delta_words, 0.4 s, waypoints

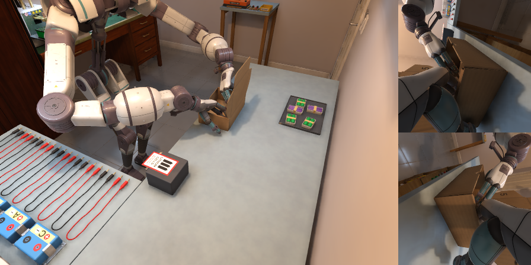R 97 709 864, 62 71 -34, 47 0 88, 60, tips 21 18 153, 29 99 155, 6 99 155. L 194 706 1052, 62 71 -34, 48 0 88, 60, tips 21 -18 153, 30 -99 155, 6 -98 154. Base. Camera 1582, -1 66 75, 100 1 0

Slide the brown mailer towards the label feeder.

R up 1 away 1 tipnear 1 tipright 1 close 1t500500500i500500500m500500500 L right 0 tipaway 0 close 1t501499500i500500500m500500500 B504492500
